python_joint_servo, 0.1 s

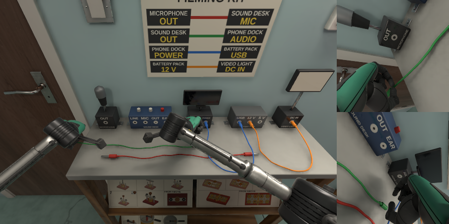R joints 49 17 -60 94 -4 -102 43, 533 -102 36, 2 -50 -87, 100 -7 6, 6, tips 18 32 106, 18 62 108, 6 43 74, -10 40 66, -21 39 59. L joints 23 48 -27 108 7 -78 24, 525 363 26, 3 50 -86, -100 -2 -5, 0, tips 18 -37 106, 19 -54 108, 7 -44 66, -10 -42 59, -22 -41 53. Torso joints 282. Base. Head 0 34. Camera 127 0 498, 78 0 -63, 0 -100 0
right.servo_j([0.854, 0.297, -1.049, 1.642, -0.068, -1.788, 0.754])
right.gripper.move(0.006)
right.move_thumb(0.018, 0.032, 0.106)
right.move_index(0.018, 0.062, 0.108)
right.move_middle(0.006, 0.043, 0.074)
right.move_ring(-0.010, 0.040, 0.066)
right.move_little(-0.021, 0.039, 0.059)
left.servo_j([0.399, 0.831, -0.470, 1.887, 0.117, -1.363, 0.424])
left.gripper.move(0.000)
left.move_thumb(0.018, -0.037, 0.106)
left.move_index(0.019, -0.054, 0.108)
left.move_middle(0.007, -0.044, 0.066)
left.move_ring(-0.010, -0.042, 0.059)
left.move_little(-0.022, -0.041, 0.053)
torso.move(0.282)
base.move(0.000, 0.000, 0.000)
head.move(0.001, 0.593)

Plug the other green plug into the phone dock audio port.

right.servo_j([0.827, 0.326, -1.062, 1.673, -0.070, -1.751, 0.748])
right.move_ring(-0.010, 0.040, 0.065)
left.servo_j([0.399, 0.831, -0.470, 1.889, 0.117, -1.365, 0.425])
left.move_thumb(0.018, -0.041, 0.105)
left.move_index(0.020, -0.050, 0.106)
left.move_little(-0.021, -0.041, 0.053)
head.move(0.001, 0.591)
